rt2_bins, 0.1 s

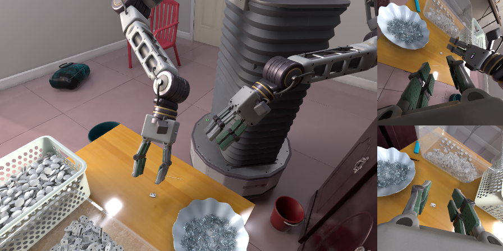R 497 -509 668, 60 -32 -74, -42 -90 5, 50. L 448 -319 731, 22 -71 -67, -11 -70 71, 40. Camera 836 -472 1119, -74 13 -65, 15 99 3

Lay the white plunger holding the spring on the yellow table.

0 127 128 128 128 128 128 140 128 128 128 128 128 128 164
